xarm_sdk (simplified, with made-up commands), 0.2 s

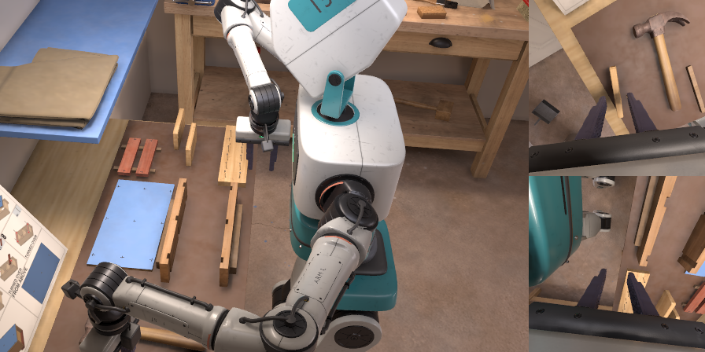R 215 -145 1000, -1 -26 -96, 100 -2 -1, 44. L 457 441 964, 0 0 -100, -33 -94 0, 44. Base. Camera 235 1003 1974, -2 -75 -66, -100 -3 6
right.set_servo_cartesian([214.8, -145.2, 999.6, -179.5, 15.3, 89.2])
right.set_gripper_position(290)
left.set_servo_cartesian([457.0, 441.2, 963.9, -179.9, 0.0, -19.4])
left.set_gripper_position(290)
base.move(0.0, 0.0, 0.0)

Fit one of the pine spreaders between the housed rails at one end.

right.set_servo_cartesian([215.0, -145.1, 1000.0, -179.6, 15.3, 89.1])
left.set_servo_cartesian([456.9, 440.9, 965.0, -180.1, 0.0, -19.5])
base.move(-0.1, 0.0, 0.0)
